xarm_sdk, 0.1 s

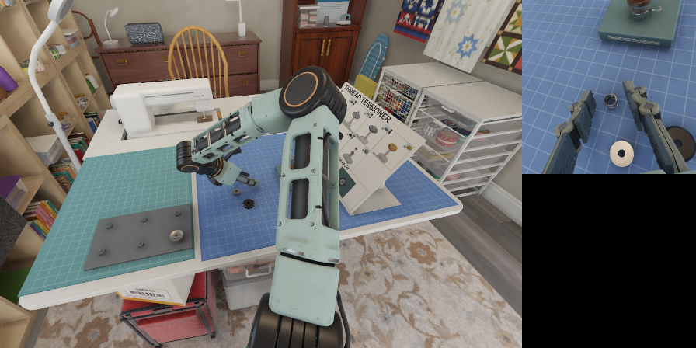R 514 -260 38, 8 -69 -72, -99 -11 0, 42. Base. Camera -13 84 616, 60 -45 -66, -60 -80 0
arm.set_servo_cartesian([514.2, -260.1, 37.7, 179.8, -44.3, -83.6])
arm.set_gripper_position(260)
base.move(0.0, 0.0, 0.0)

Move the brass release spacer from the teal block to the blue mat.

arm.set_servo_cartesian([512.9, -262.8, 56.8, 179.9, -44.4, -83.6])
base.move(0.1, -0.1, 0.0)
